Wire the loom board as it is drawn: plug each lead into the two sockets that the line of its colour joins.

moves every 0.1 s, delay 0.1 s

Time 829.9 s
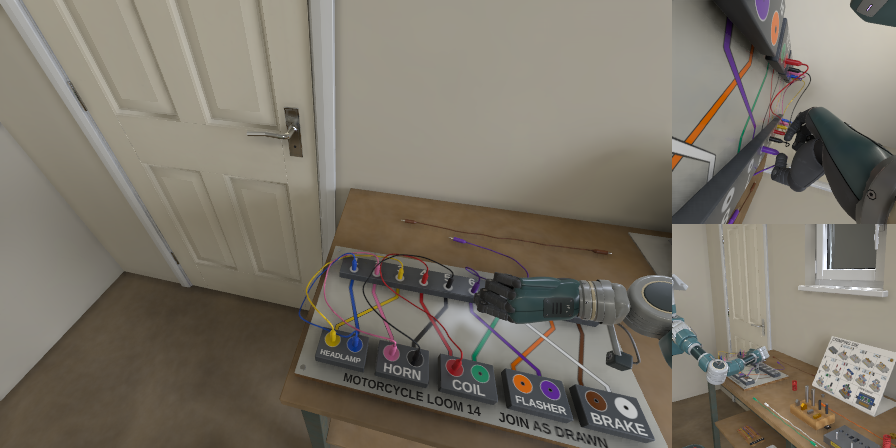C544 R574616323461551577409493458011t518528606i517566608m506543574r490541565l478539559e620592219

R492470503484510499500
R491469505483511499500
R490469506483511500500
R489471507483510501500
R487474509482510502500
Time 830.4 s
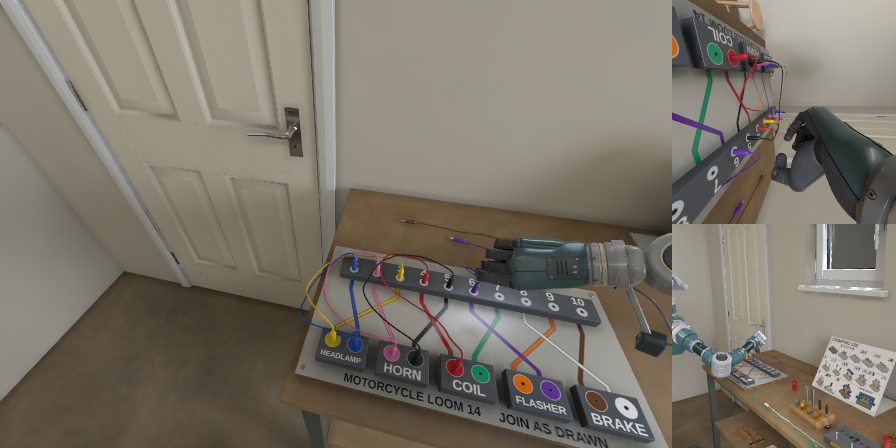C544 R572601325475572565403486479011t518528606i517566608m506543574r490541566l479539560e623583224

R485478510482511503500
R484482511482511504500
R484486511483511504500e496493527
R484490512483510505500
R484492513484510506500
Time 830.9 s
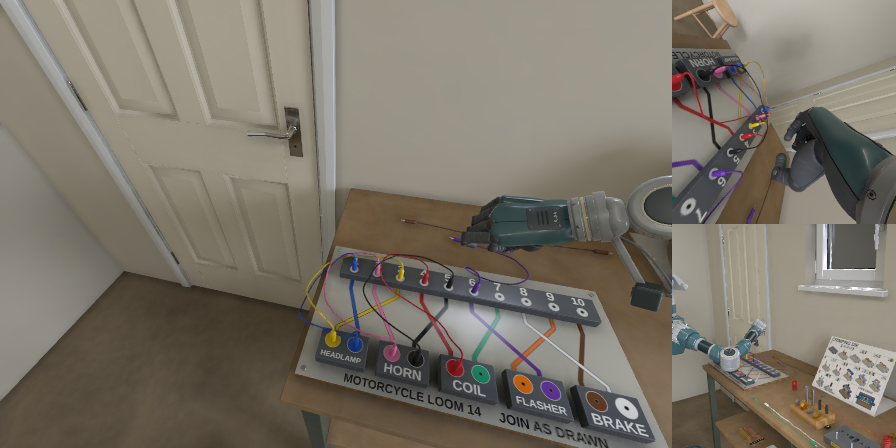C544 R565593330481588544403478503011t518528606i517566608m506543574r490541566l479539560e622580238

R482495515484511506500
R480497516484511507500
R479499517485511507500
R479499518486512508500
R478500518486512509500
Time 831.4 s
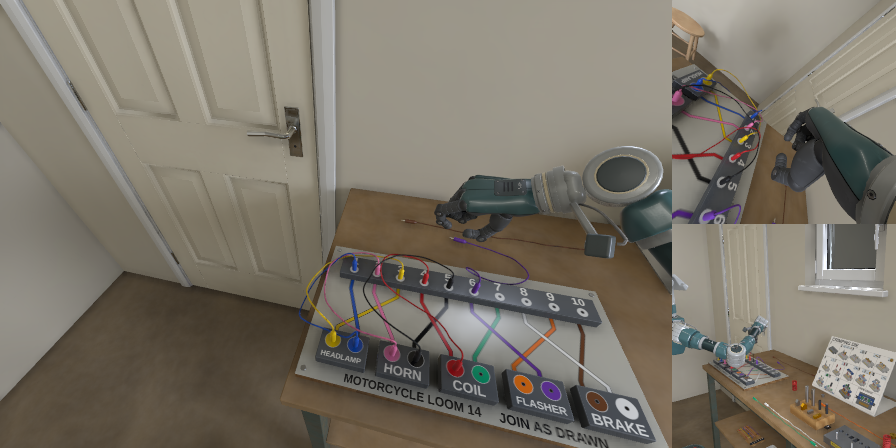C544 R556591338477595521409471528011t518528606i517566608m506543574r490541566l479539560e618579251

R477500518487513509500
R476501519487513509500
R476500520488514509500
R475500520489514510500
R475500520490515510500e490501514
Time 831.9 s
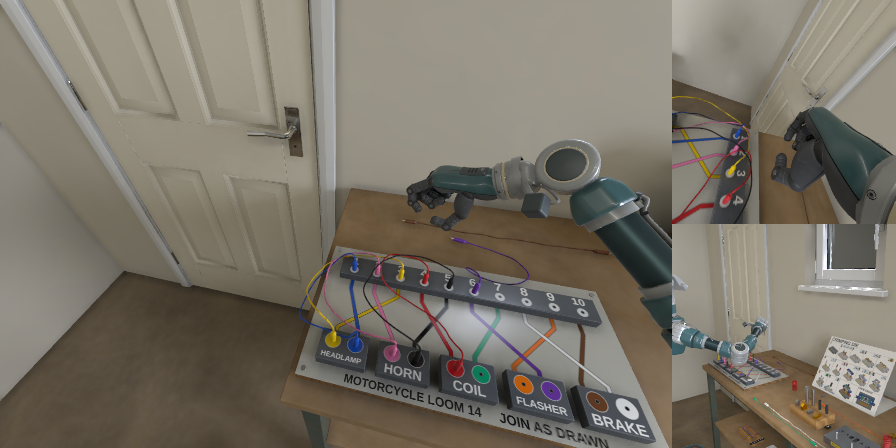C544 R544592347464593506424467556011t518528606i517566608m506543574r490541566l479539560e611581261

R474500520491516509500
R473500520492517508500
R472501520493517507500
R473501520493517507500
R473501519493518507500
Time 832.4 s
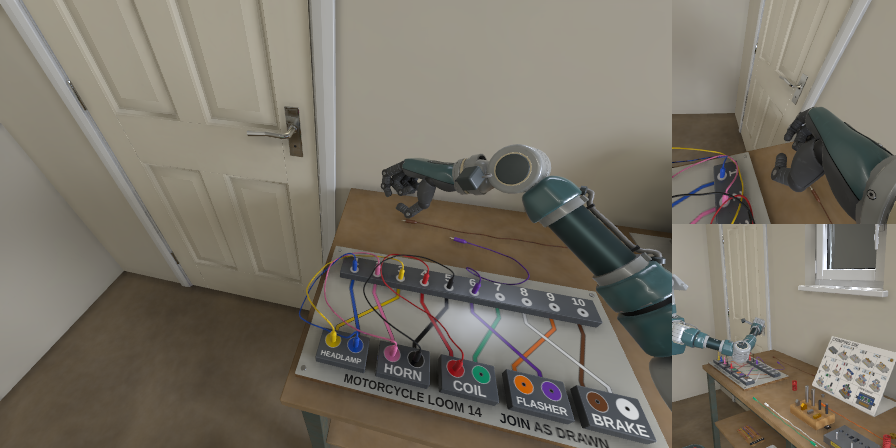C544 R530592358452588504448468580011t518528606i517566608m506543574r490541566l479539560e606581268

R472500519493519506500
R472500519493519504500
R472500519494519503500
R472501519494520503500
R473500519493520503500
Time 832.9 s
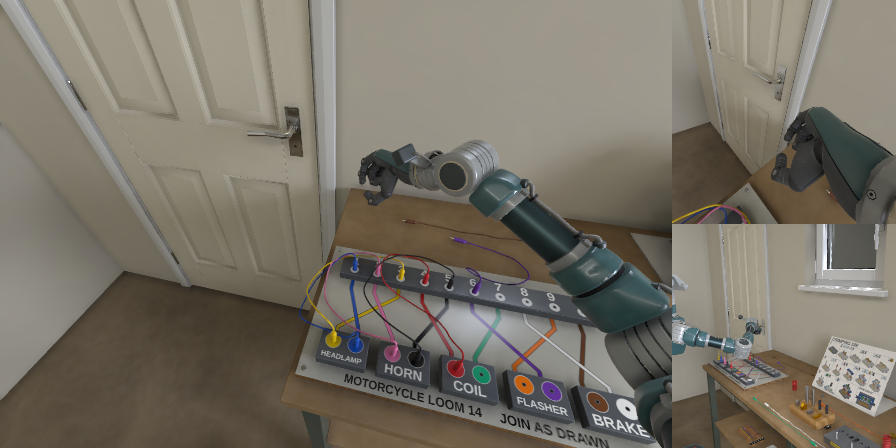C544 R517593369448585511480475595011t518528606i517566608m506543574r490541566l479539560e598580277

R473500518493520503500
R474500518493519502500
R473501518493519502500
R474501518493519502500
R474501518493519502500e462491521
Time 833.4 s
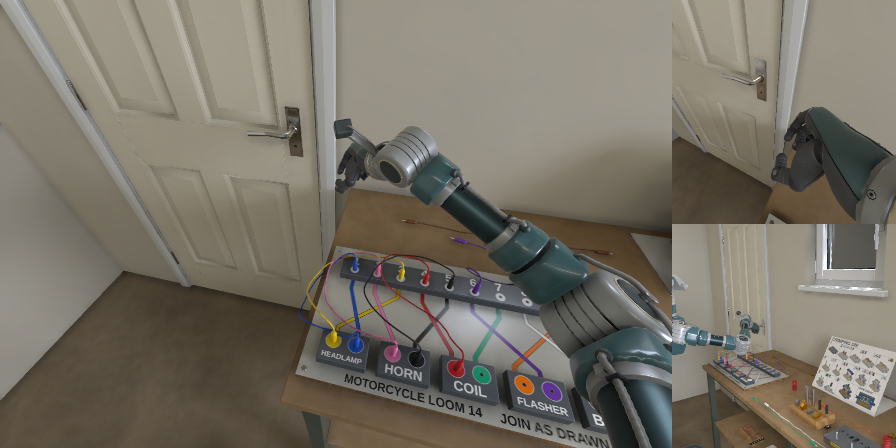C544 R504593379449584518515488598011t518528606i517566608m506543574r490541566l479539560e584579288

R475500518493519502500
R477500516494517502500
R481501512495514502500
R487500507496509501500
R494499503
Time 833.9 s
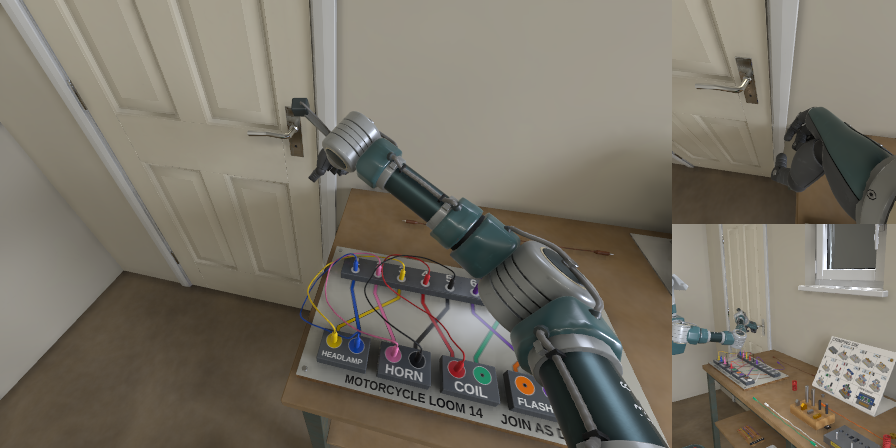C544 R494594387452585523542499591011t518528606i517566608m506543574r490541566l479539560e566576296

hold
hold
hold
B500498500
B500493500
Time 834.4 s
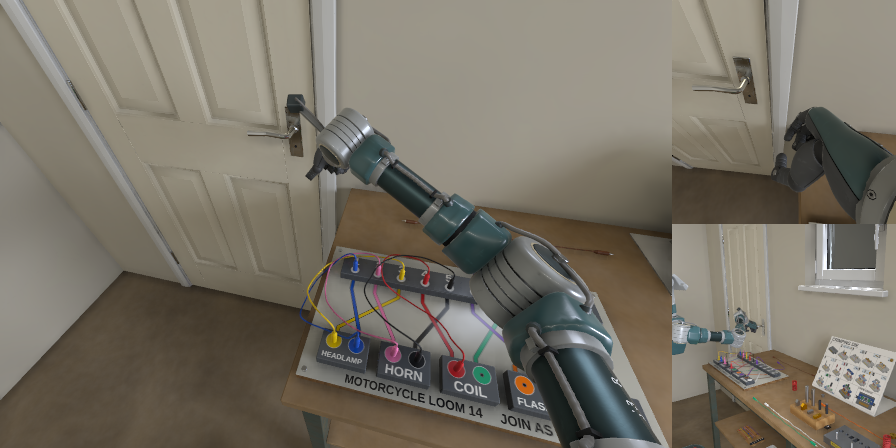C544 R493593388452585523544500590011t518528606i517566608m506543574r490541566l479539560e563575297

B500485500
R501500498500501500500 B500475500
B500467499
B500460499
B500454499
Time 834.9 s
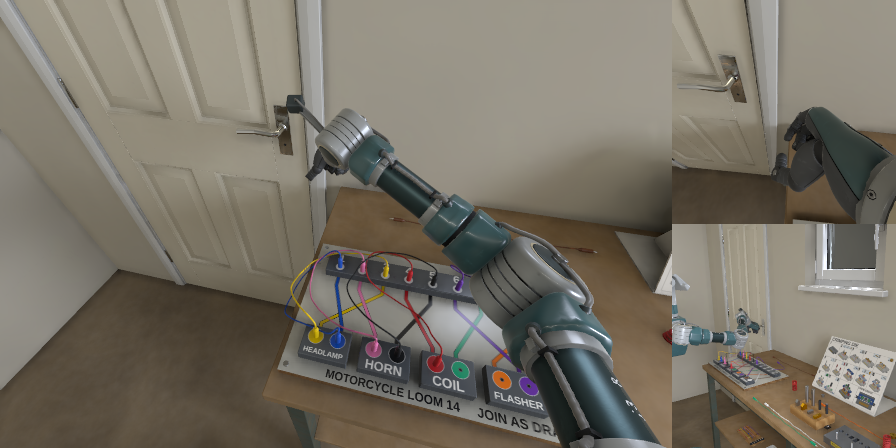C544 R493594388453585523545500589011t518528606i517566608m506543574r490541566l479539560e561575298

B500448500
B499444500
B499441499
B500439499
B500437499
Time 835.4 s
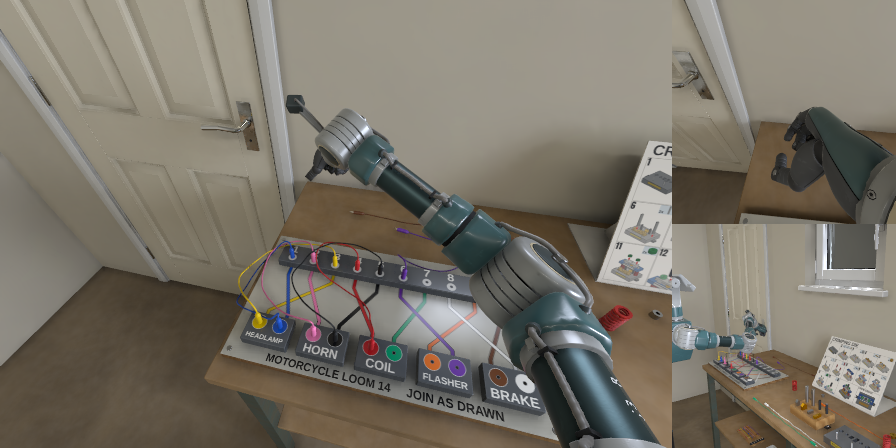C544 R493594388453585523545500589011t518528606i517566608m506543574r490541566l479539560e560575298

B500437499
B499438499
B500441499
B500444500
B500449499
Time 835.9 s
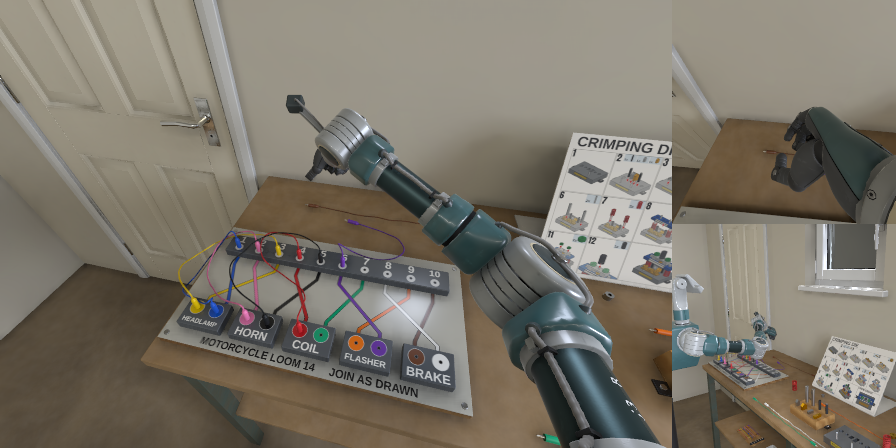C544 R493593388452585523545500589011t518528606i517566608m506543574r490541566l479539560e559575298

B500455499
B500461499
B500468500
B499476500
B500484500
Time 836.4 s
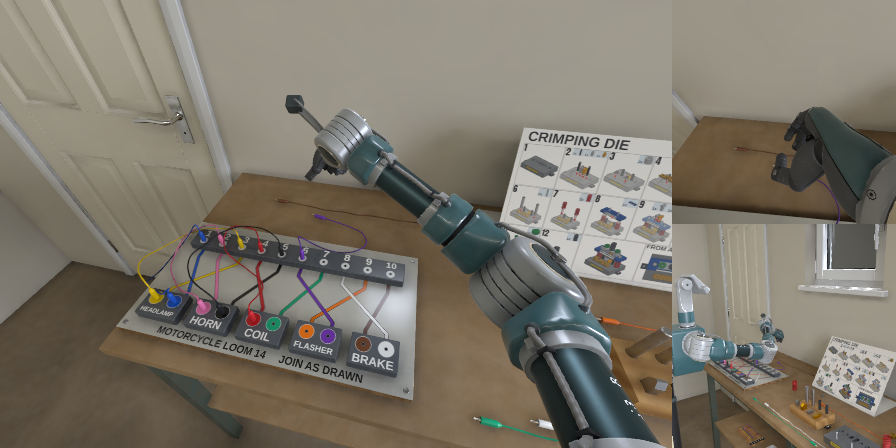C544 R493594388452585523545500589011t518528606i517566608m506543574r490541566l479539560e561575298

hold
hold
hold
hold
hold
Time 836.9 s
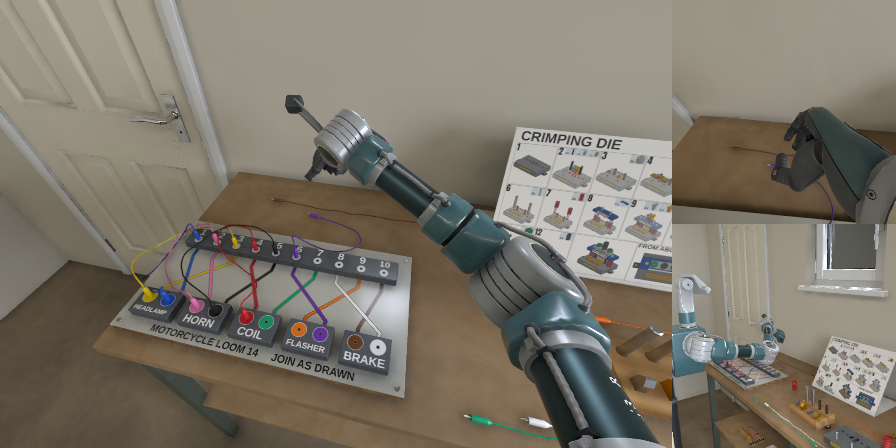C544 R493594388453585523545500590011t518528606i517566608m506543574r490541566l479539560e563575297

hold
hold
hold
R500510499
R501522499
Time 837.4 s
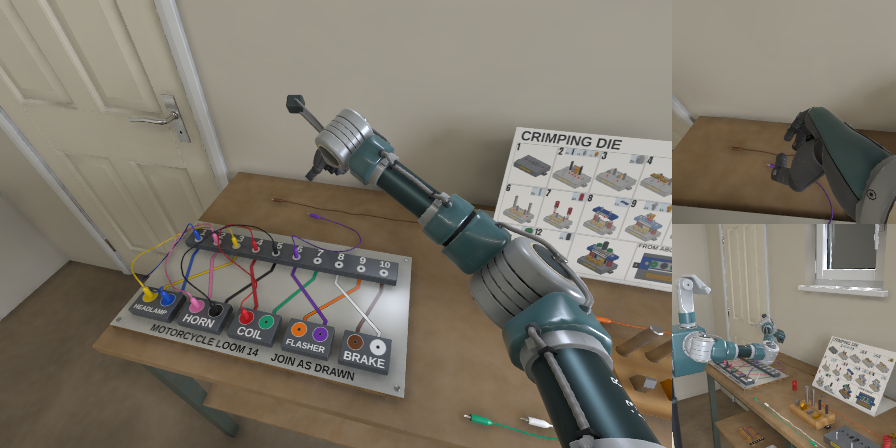C544 R493594388453585523545500589011t518528606i517566608m506543574r490541566l479539560e563575297

R502536500
R502544501
R502549500500499500500e501522492
R503547500e501520492
R503537500e499516493
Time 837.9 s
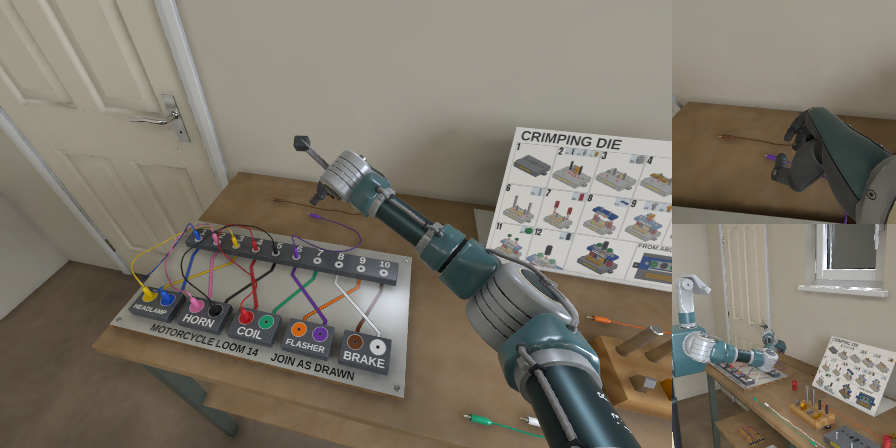C544 R494614388452585523544500590011t518528606i517566608m506543574r490541566l479539560e563584294

R501527500e497512495
R499517499501500500500
R499511499
R499505499
hold
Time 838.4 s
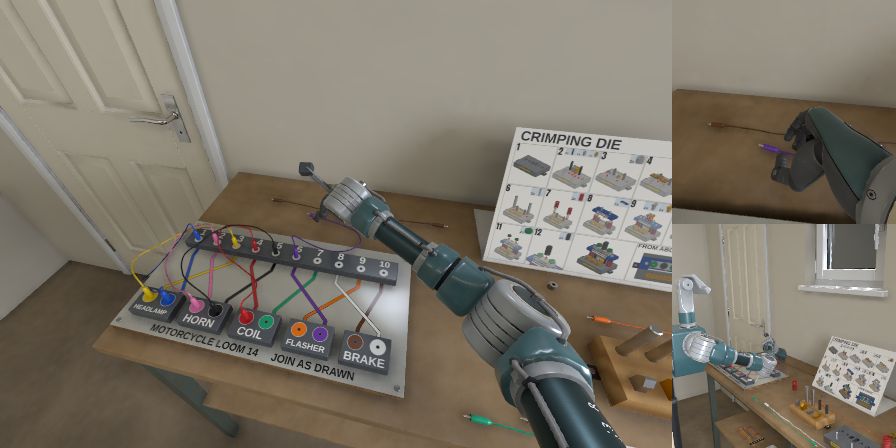C544 R495625388452585523543500590011t518528606i517566608m506543574r490541566l479539560e563590292

hold
R500499499
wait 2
R495505504
R492511508500499500500
R489516511
R489517510500499500500e482495506
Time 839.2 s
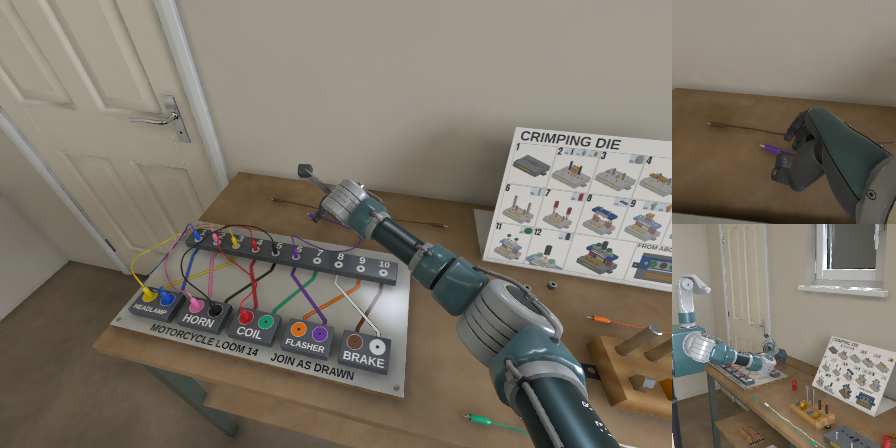C544 R494628390452585523543500590011t518528606i517566608m506543574r490541566l479539560e560590292

R492515507e487493506
R496510504e493494504
R498508501e495496502
R499507499e497497502
R500505499
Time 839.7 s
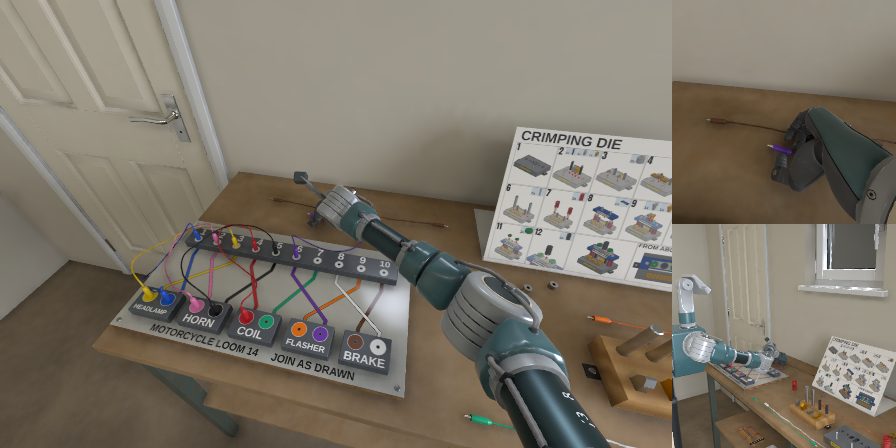C544 R490635393452585522542500591011t518528606i517566608m506543574r490541566l479539560e555588294

hold
Rr500499500
hold
Rt499503500i500497500
Rt500505500i501495500
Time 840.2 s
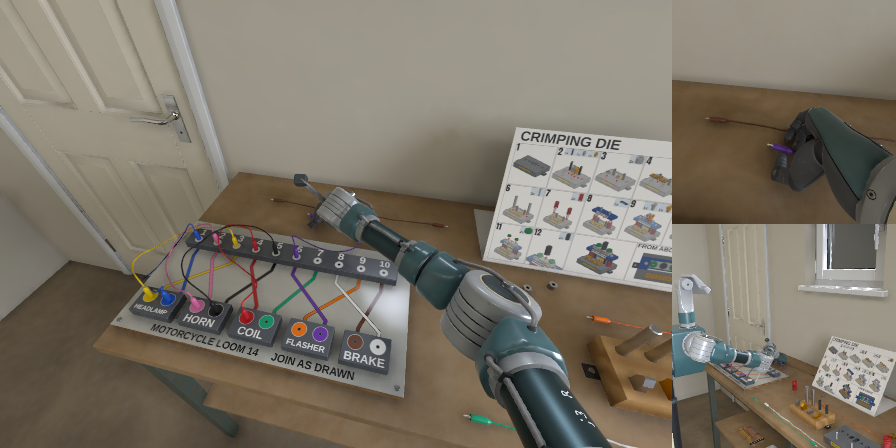C544 R490636394452585523542500591011t518528606i517565608m506543574r490540566l479539560e555588295

hold
Ri501495500
Ri500495500
Rt499502500i500495500
Rt499502500i500495500
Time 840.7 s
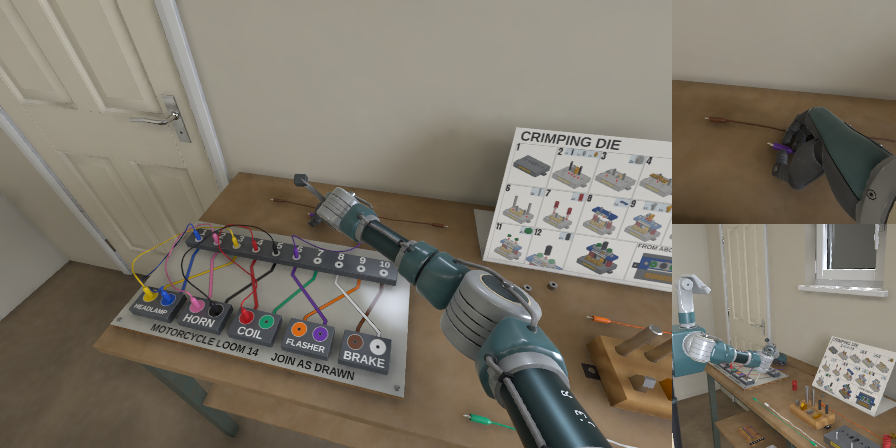C544 R491636394452585523542500591002t518533606i518558608m506543574r490540566l479539560e555588294

Rt499503500i500495500
Rt499500500i500499500
Rt500504498i501496498m500500499r500501499l500500499
Rt501509496i502491495m500500497r500500497l500500497
Rt501512494i502488493
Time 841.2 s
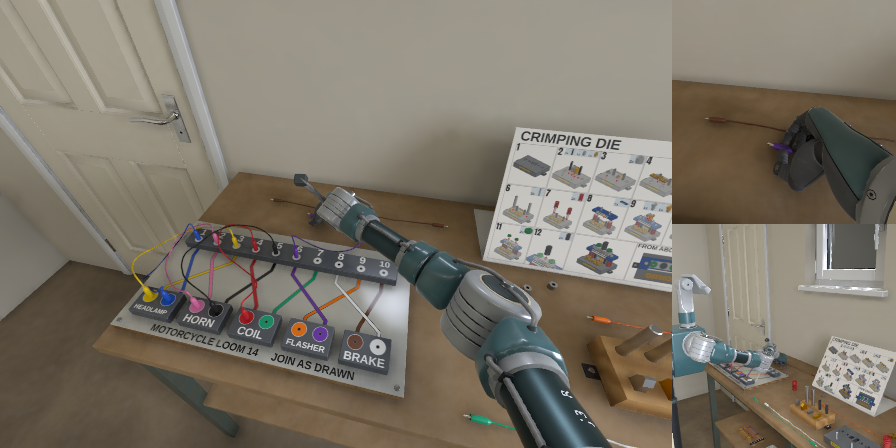C544 R491636394452585523542500591000t518535606i519555608m506543573r490540566l479539559e555588294

Rt501512494m500500497r500500497l501500497
Rm500500497r500500497l501501497
R499501499m500500497r500500497
R499498499m500500497r500500497l500500498
R499493498m500500497r500500497l500500498e503492503
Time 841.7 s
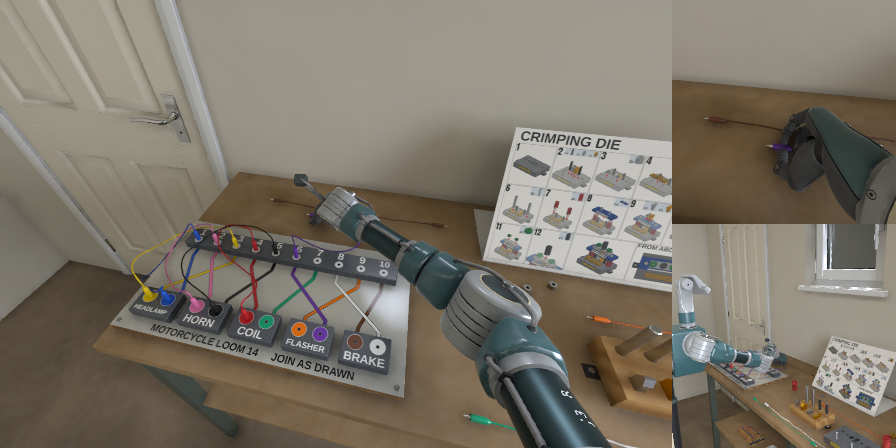C544 R491636394452585522542500591000t518535606i522555608m506543568r490540561l479540555e555588294

R499487498t501510495i499490494m500500497l500500498e505487505
R500483499t501506497i499493496m500500497r500501497l500501498e505486505
R499483499t500505497i498494496l500501498
R499484499m500501498
R500489499r499501499l500501499
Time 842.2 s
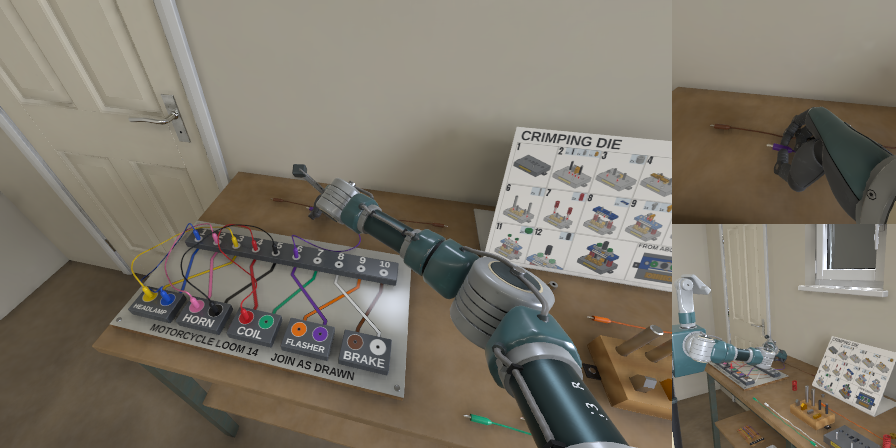C544 R490629393452585523542500591000t517535606i519554608m506543564r490541557l479541552e557583296

Rm500501499
hold
R499500499m500501499r500502499
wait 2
R499492497500496497500
R498483496500492494500
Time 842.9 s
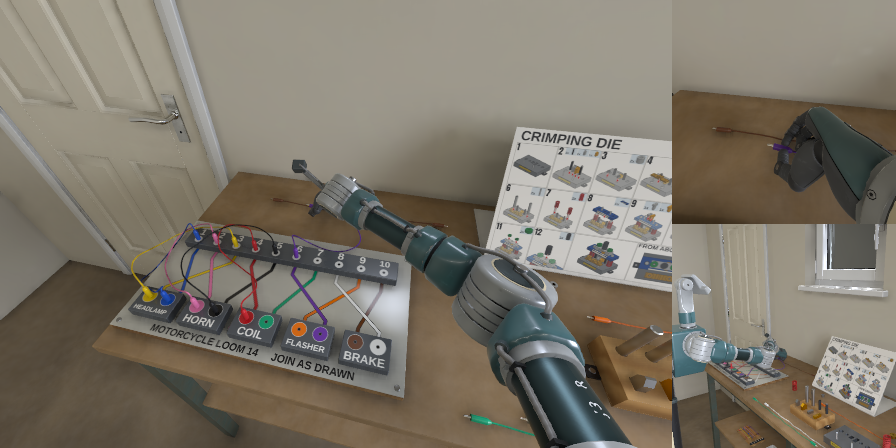C544 R491627393452585522542500591000t517535606i519554608m506545562r490543556l478542551e558582296

R497472495500489490500
R496466493501487488500
R496461492502485487500
R497460492502484487500e504472505
R496460492503484487500e503469505
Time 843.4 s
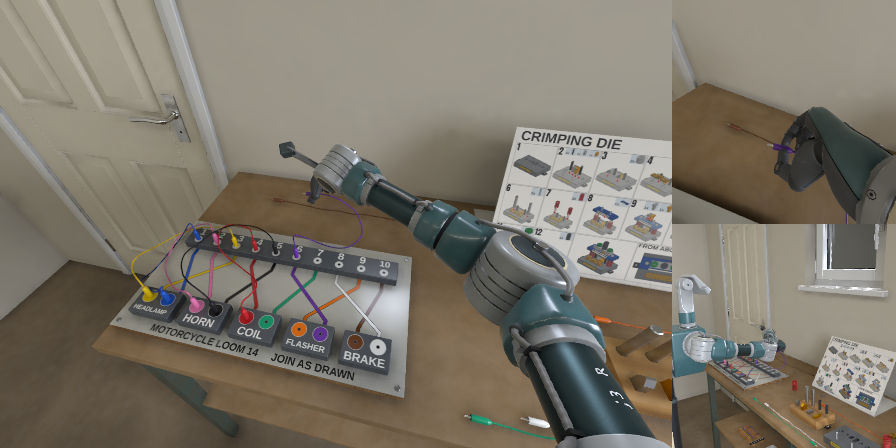C544 R490612391465592514520493598000t517535606i519554608m506545562r490543556l478542551e560573298

R496460491503484487500
R495460491504484488500
R496459491505485488500
R496459490506485488500
R496459489506485488500
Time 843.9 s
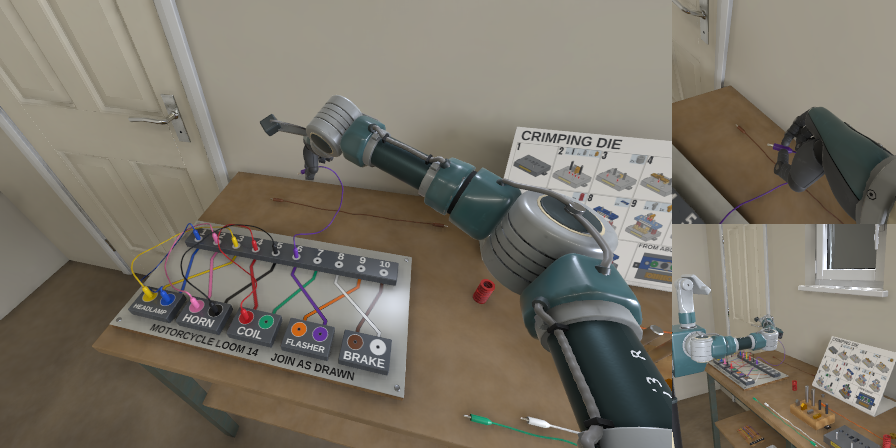C544 R489592387482597513490485598000t517535606i519554608m506545562r490543556l478542551e562558300

R496461487507484489500e506477498
R495462484508484489500e508477497
R495465480508484490500e510479496
R495467478508484490500
R496472477509484491500
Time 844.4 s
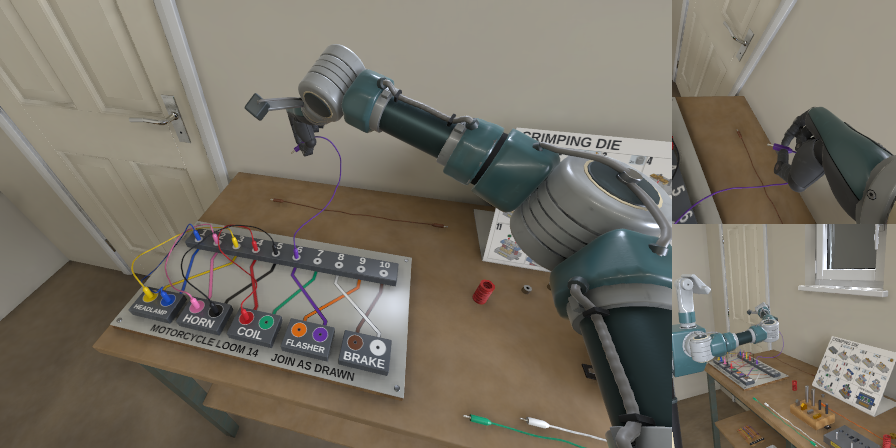C544 R487572380496597523460477589000t517535606i519554608m506545562r490543556l478542551e565546299

R496474475509484492500
R496478473509484492500
R496481472509484492500t499505498
R495483471510483493500
R495484469510483494500e518494492
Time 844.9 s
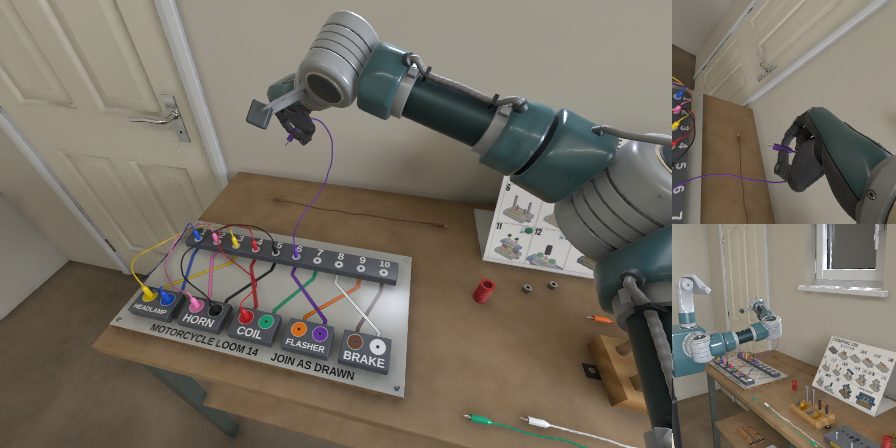C544 R486560368501592539433472569000t517535606i519554608m506545562r490543556l478542551e573540296

R496487466509483495500e519494491
R496489464509483495500
R496491463509482495500t500507497i501493496
R496493463509482496500t501508496i502492495
R497496464509482497500t501507497i502493496
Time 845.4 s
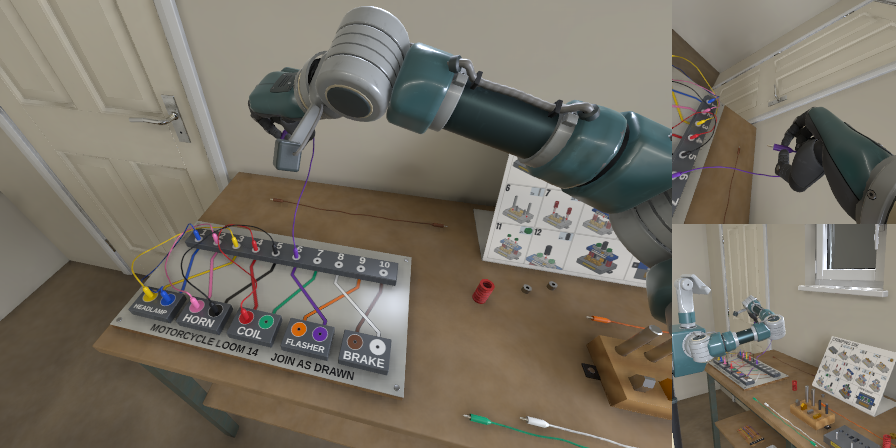C544 R484554351495584553413470539000t516535606i519554608m506545562r490543556l478542551e583538291

R498500466509482497500t500506497
R499503468508482497500t500507497
R500506469508482497500t500506497i500494496
R502508471508482497500t501507497i500493496e519509488
R503510474508481497500t501506497i500494497e518510488
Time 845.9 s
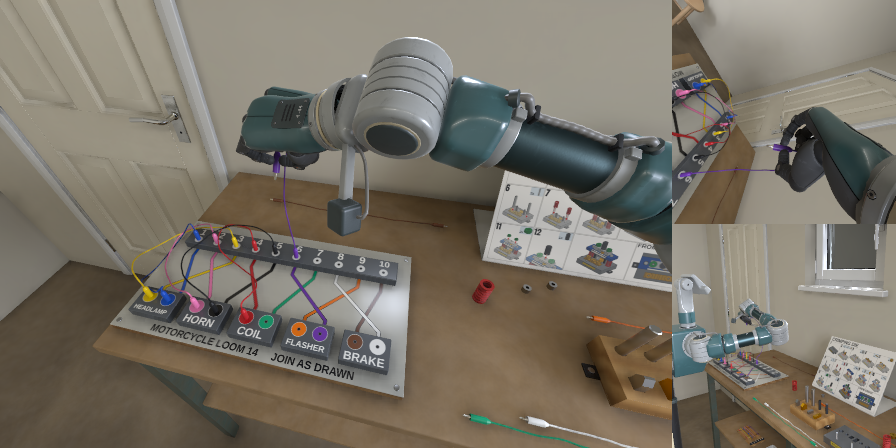C544 R483554335480576562405471505000t516535606i520554608m506545562r490543556l478542551e592542286

R503513477507481498500e516513489
R503515479507481498500i500494496
R505517481508481498500t501505497
R505519481508481498500
R506522483508482498500t500506497
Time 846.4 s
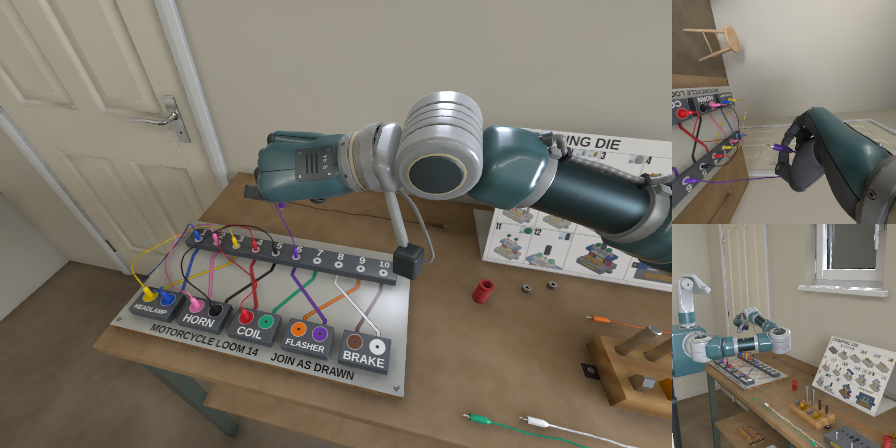C544 R485561324462568562408476469000t516535606i519554608m506545562r490543556l478542551e601549281

R506523484508481498500
R507525486508481498500
R508526487508481499500t501506497
R508527487508481499500t501505498
R507527487508481499500
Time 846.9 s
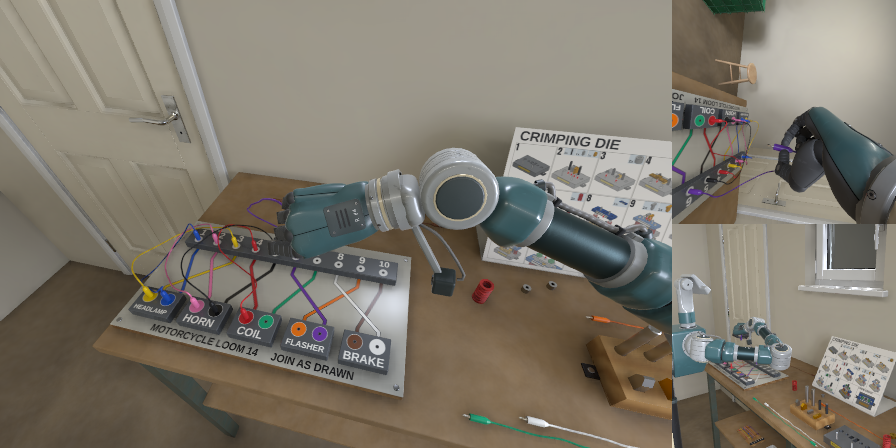C544 R489573316443561555423484438000t516535606i519554608m506545562r490543556l478542551e604566276

R507527488508481499500e499527492
R507527489507481499500e498524493
R508527489507481500500e498522493
R507527489508481501500t500506497e497521493
R506527490508481501500
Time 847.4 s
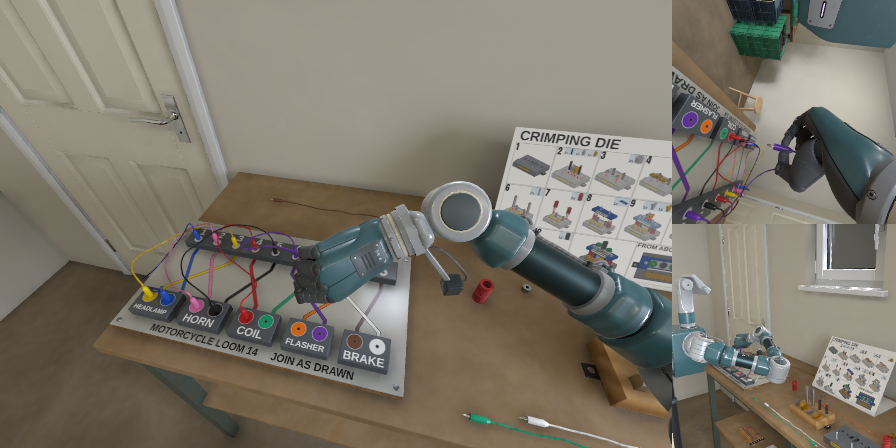C544 R492587309427555540448494415000t516535606i519554608m506545562r490543556l478542551e604580272

R505529491507482501500
R503537493504488500500
R502543495e499518489
R500538497e500514490
R500527499e500510493
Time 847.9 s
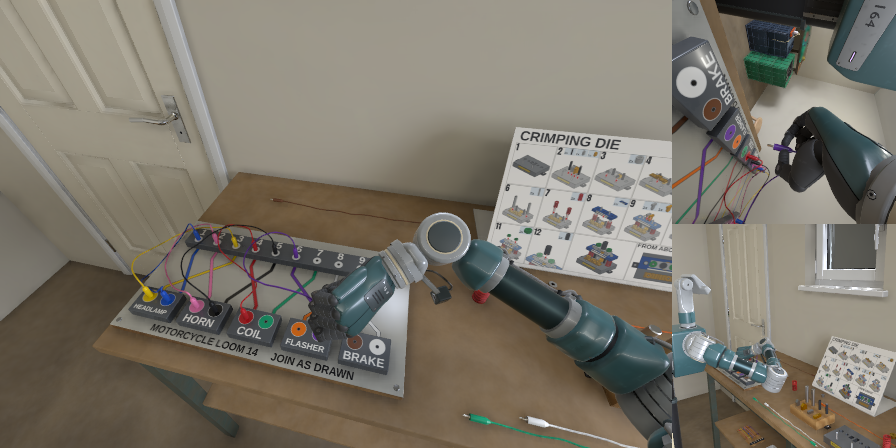C544 R495605305418551528468500405000t516535606i519554608m506545562r490543556l478542551e602590268

R499517500e499507496
R499510500e500503498
R498506499
R499505499
hold
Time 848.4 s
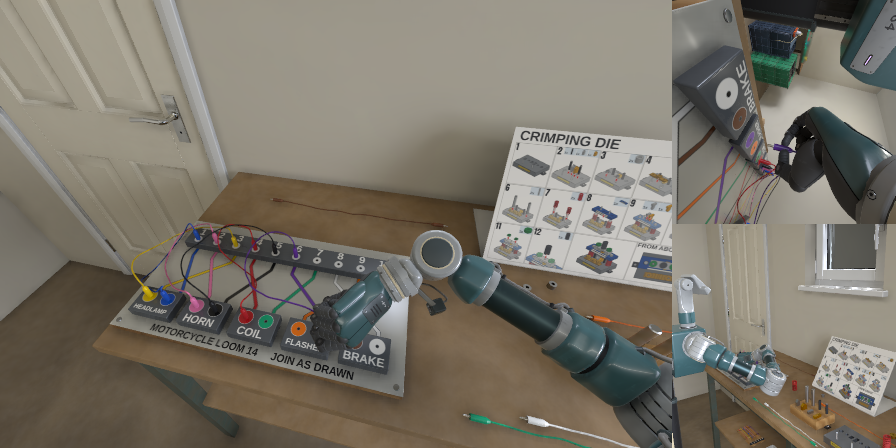C544 R495612305419551528467500405000t516535606i519554608m506545562r490543556l478542551e602593266

R499501500
R499500500501500500500
hold
hold
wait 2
R498504500497500501500
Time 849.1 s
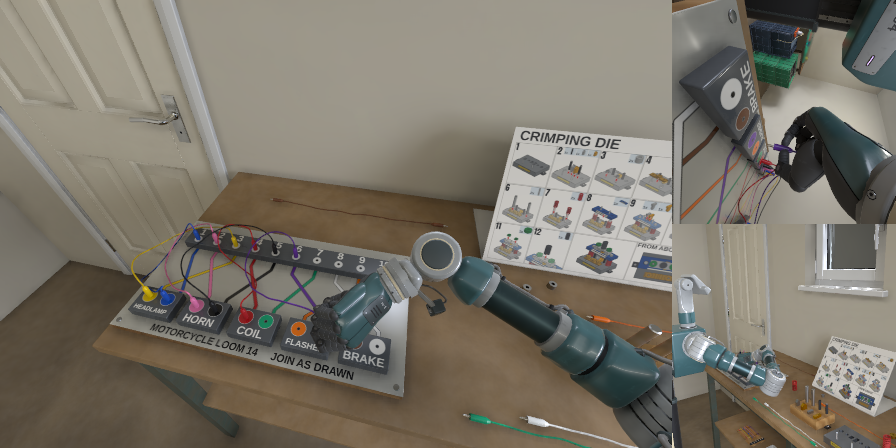C544 R495613305419551528467501405000t516535606i519554608m506545562r490543556l478542551e602594265

R498508501494500502500
R498512501493500502500
R498512501494500502500
R498509500495500502500
R499506500
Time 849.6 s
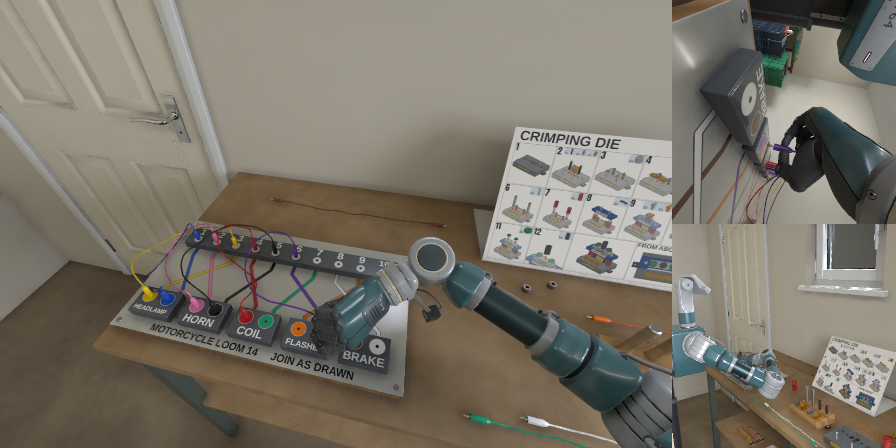C544 R494617305417550524468490406000t516535606i519554608m506545562r490543556l478542551e600597265

R499505500
R499505500
R499505499
R500505499
hold
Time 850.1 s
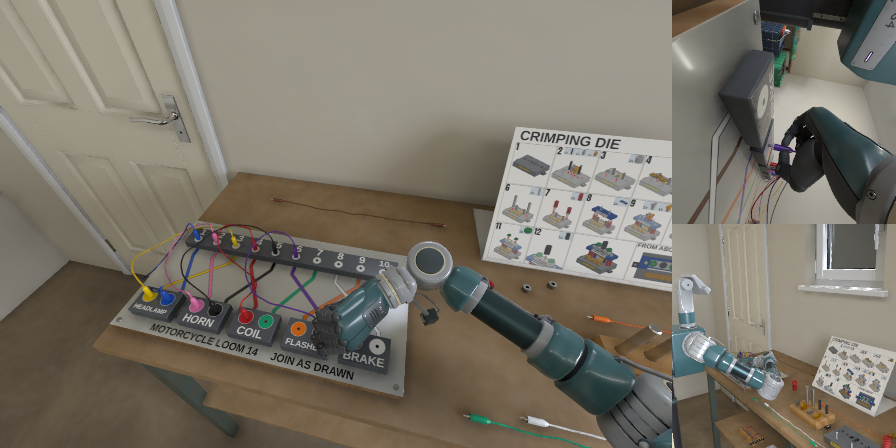C544 R494620306416550523468489406000t515535606i519554608m506545562r490543556l478542551e599599264

Ri502493496
Rt502507497i502492495
Rt502509496i502491494
Rt502510496i501490494
Rt503511495i501489493
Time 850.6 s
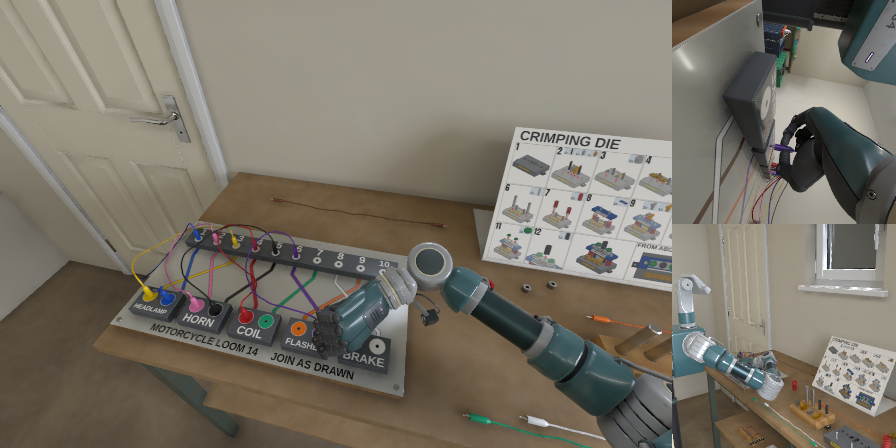C544 R495620306416550523468489406000t515536606i520555608m506545562r490543556l478542551e599599264

Rt503511494
Ri501488492
hold
Rt503514493i503485490m500500501
Rt505522486i505478482r500500501l500500501
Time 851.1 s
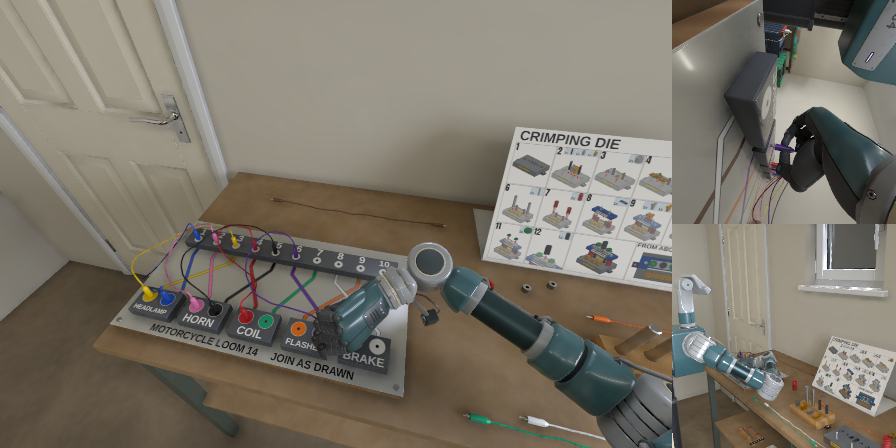C544 R495620306416550523468489406000t515536606i519555609m506545562r490543556l478542551e599599264

R499501499t506527481i506474477
R499502499t506527480i506474476
R499502499t507528479i507473475r500500499l500500499
R499503500
R500504500t507527480
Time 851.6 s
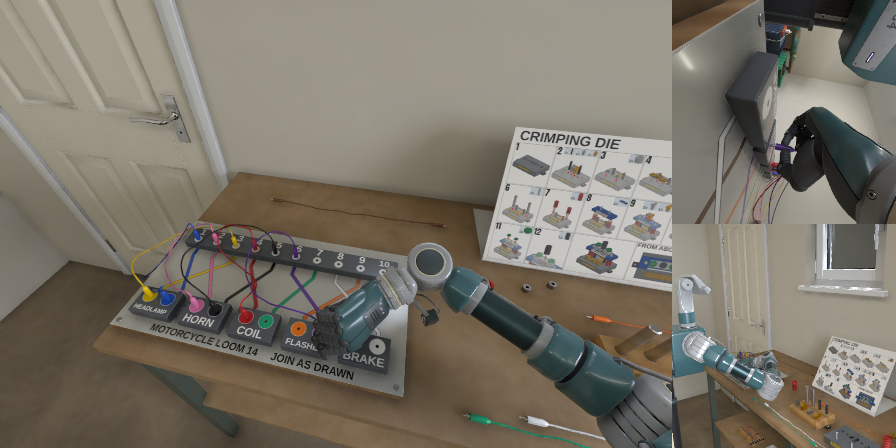C544 R495620306416550523468489406000t514537606i519555609m506545563r490543556l478542551e599599264

R499503499
R499503499
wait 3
R499502499
hold
R499504499
R500507499499500500500
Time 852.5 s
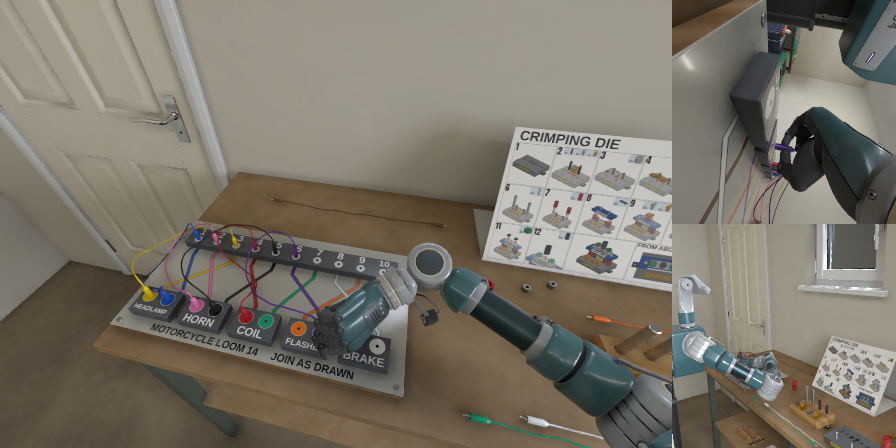C544 R495621306416550523468489406000t514537606i518555609m506545563r490543556l478542551e599599264

R500509499i507472473
R500511500498500500500
R500510500
R501509500
R500510500499500499500
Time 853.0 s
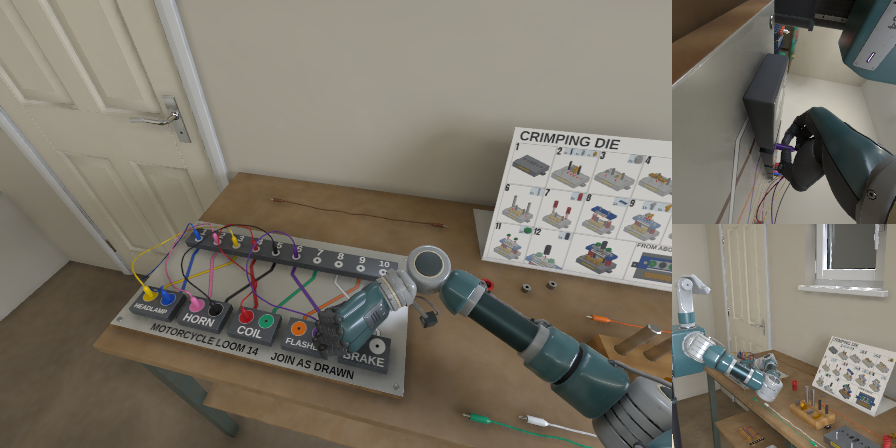C544 R495623306416549522468487406000t513538605i518556609m506545563r490543556l478542551e598601264

Ri507472475
hold
hold
R499504498501500499500e503498499
R499500498502500499500e504496499
R499499498502500499500
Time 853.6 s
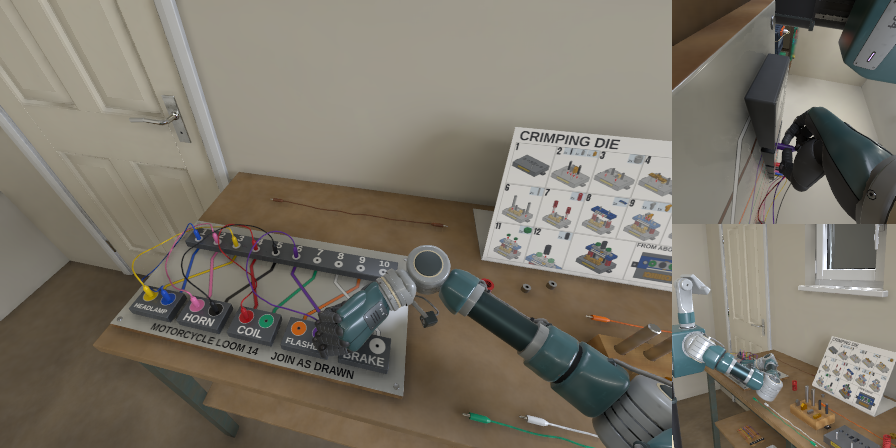C544 R495623307416550522468488406000t512539605i518556609m506545563r490543556l478542551e598600264

hold
hold
R499500498
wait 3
Rt504514491i503483489
Rt499500500i500499500
Rt500499500i500501500
Rt500499500i499502500
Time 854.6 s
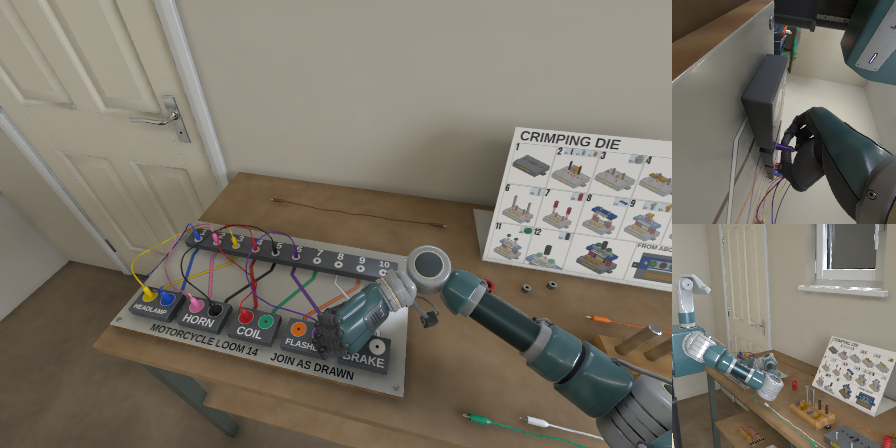C544 R495623306417550523468489406000t513537606i519556610m506545563r490543556l478542551e599600264

Rt501498500i500503500
Rt500497500i499503500
Rt502491501i499508499m500499504r500500503l501499503
Rt503492500m500500506r500499504
Rt503495500m500500506r500498507l501498506
Rt502499500i500502499m500500506l500499504
